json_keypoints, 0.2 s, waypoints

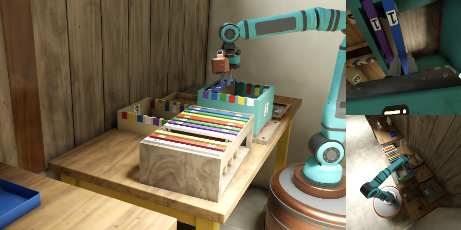R 567 29 210, -1 0 -100, -92 39 1, 19. Camera 674 1708 609, 7 -94 -32, -100 -9 3
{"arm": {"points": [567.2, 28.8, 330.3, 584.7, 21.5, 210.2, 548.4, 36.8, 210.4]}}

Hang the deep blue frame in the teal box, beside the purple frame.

{"arm": {"points": [566.9, 28.2, 325.2, 575.6, 24.6, 205.2, 556.9, 32.5, 205.3]}}
